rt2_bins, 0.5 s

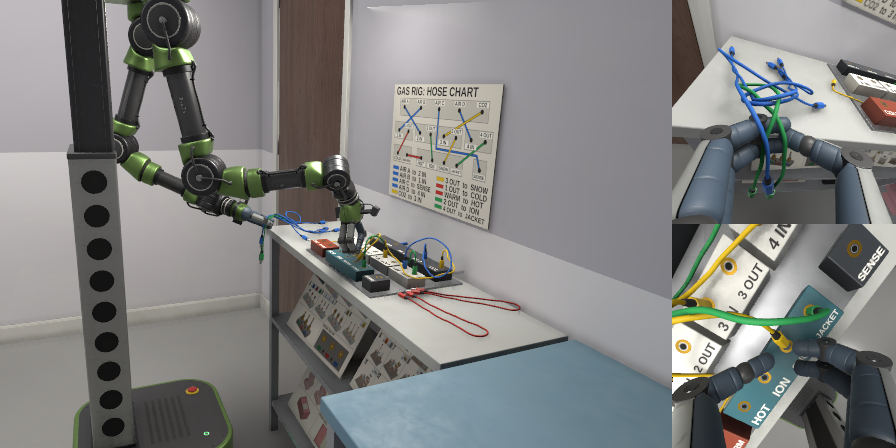R 525 -401 908, 6 -21 -98, -76 -64 9, 17, tips 0 -18 129, 12 17 131, -12 17 130. L 427 38 890, 90 -17 -40, -10 -98 19, 0, tips 0 4 129, 12 -2 131, -12 -3 130. Base. Camera -108 -1627 1334, 41 88 -24, 91 -41 3

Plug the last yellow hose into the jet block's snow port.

0 137 122 118 128 119 125 220 128 128 128 128 128 128 128 128 128 128 128 128 128 128 128 255 128 128 128 128 128 128 128 128 128 128 128 128
